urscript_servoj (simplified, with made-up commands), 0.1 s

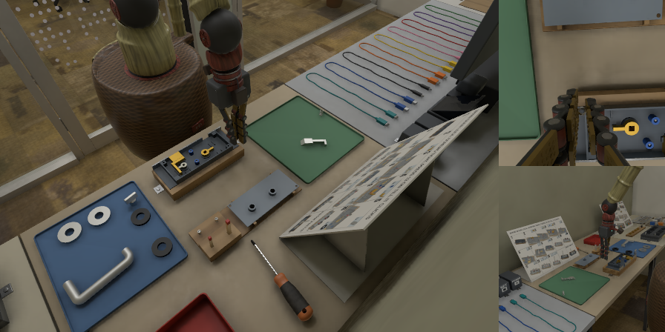R joints 13 -2 33 115 1 29 -1, 456 -91 915, 8 -1 -100, -22 -97 -1, 8. Torso joints 190. Base. Camera 826 -517 1479, -39 50 -77, 80 60 -1
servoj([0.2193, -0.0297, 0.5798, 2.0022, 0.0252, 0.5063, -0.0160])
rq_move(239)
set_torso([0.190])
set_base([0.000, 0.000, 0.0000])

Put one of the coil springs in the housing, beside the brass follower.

servoj([0.2887, -0.0153, 0.5807, 2.0070, 0.0052, 0.5566, -0.0771])
rq_move(255)
set_base([0.000, 0.000, -0.0002])
